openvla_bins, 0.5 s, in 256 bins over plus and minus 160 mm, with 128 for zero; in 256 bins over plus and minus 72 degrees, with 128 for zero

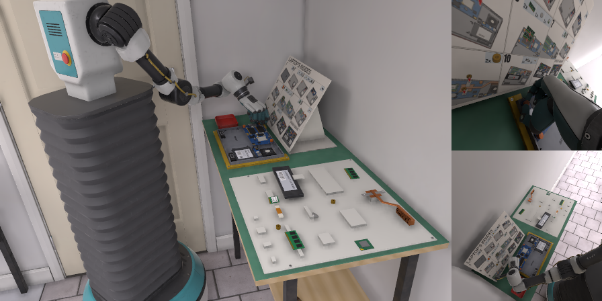R 146 -109 1556, 13 90 41, 77 17 -62, 1, tips 18 34 106, 19 57 108, 6 43 68, -10 41 61, -21 40 55. Base. Camera 642, -7 -89 -46

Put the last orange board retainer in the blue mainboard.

128 128 128 128 128 128 21 128 123 129 128 133 129 128 128 128 128 128 128 128 128 128 128 128 128
